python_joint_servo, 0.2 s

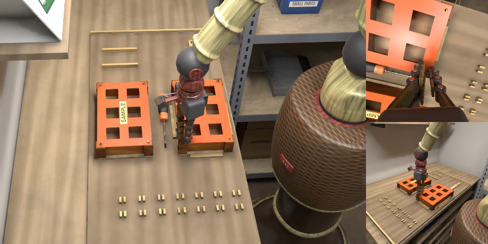R joints 19 7 39 104 0 30 167, 471 -152 87, 0 0 -100, 10 100 0, 8. Torso joints 299. Base. Camera 978 623 1208, -35 -55 -75, -87 48 5
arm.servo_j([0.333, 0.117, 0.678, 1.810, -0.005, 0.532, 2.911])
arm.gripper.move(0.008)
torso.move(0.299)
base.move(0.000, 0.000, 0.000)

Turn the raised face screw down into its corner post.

arm.servo_j([0.334, 0.117, 0.678, 1.810, -0.006, 0.531, 2.910])
arm.gripper.move(0.015)
